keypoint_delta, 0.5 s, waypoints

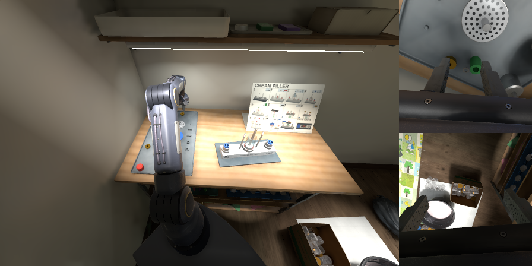R 493 405 -55, 0 100 0, -32 0 95, 110. L -133 558 719, -8 98 17, -91 0 -43, 44. Base. Head 43 47. Camera 647, 0 73 68, 100 0 0

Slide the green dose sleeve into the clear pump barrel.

R500500500 L458526530496499498502499505
